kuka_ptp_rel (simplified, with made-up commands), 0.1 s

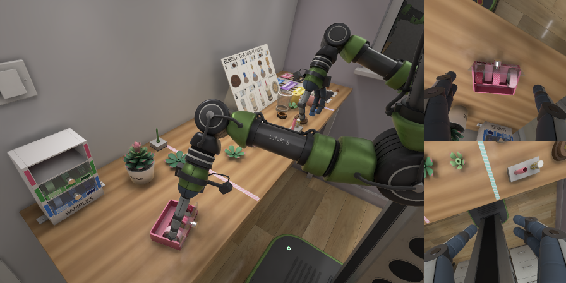R joints -4 -29 137 38 -99 118, 257 -143 985, -11 -1 -99, -22 -97 4, 62, tips 0 -40 145, 12 39 147, -12 39 147. L joints 16 -18 113 -41 -89 -83, 350 372 889, 17 6 -98, -35 94 0, 126, tips 0 75 146, 12 -74 147, -12 -74 147. Torso joints 743. Base. Camera 82 632 1354, 49 -65 -58, -78 -63 4

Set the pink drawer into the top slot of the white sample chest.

R: GRIP(62.2)
L: PTP_REL {A1 0.03, A2 0.11, A3 -1.50, A4 -0.04, A5 1.08, A6 0.88}
